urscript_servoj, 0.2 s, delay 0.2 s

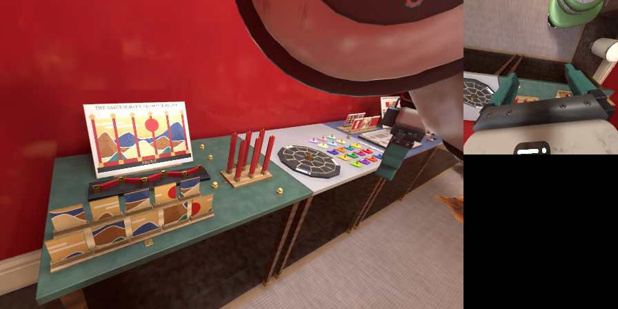R joints -24 -66 102 134 80 -114 -26, 256 -397 378, 0 0 -100, 0 100 0, 94. Torso joints 600. Base. Camera 291 141 570, 50 -72 -47, -77 -62 13
servoj([-0.4140, -1.1588, 1.7773, 2.3468, 1.4005, -1.9981, -0.4603])
rq_move(0)
set_torso([0.600])
set_base([0.000, 0.000, 0.0000])

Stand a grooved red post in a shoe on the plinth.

servoj([-0.4139, -1.1594, 1.7785, 2.3445, 1.4021, -1.9982, -0.4622])
set_base([0.052, -0.056, -0.1910])
